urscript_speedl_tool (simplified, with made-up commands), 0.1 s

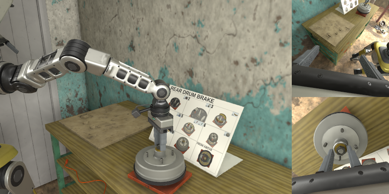R 41 487 851, 0 100 0, -39 0 92, 35. L -728 242 1389, 74 64 -20, -33 9 -94, 110. Base. Camera 631, -1 34 94, 100 2 0

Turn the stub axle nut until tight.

right: speedl(in_tool([0.000, 0.000, 0.000, 0.01, 0.00, -0.30]), a=5)
right: rq_move(173)
left: speedl(in_tool([0.000, 0.000, 0.000, 0.00, 0.00, 0.00]), a=5)
left: rq_move(0)
set_base([0.000, 0.000, 0.00])
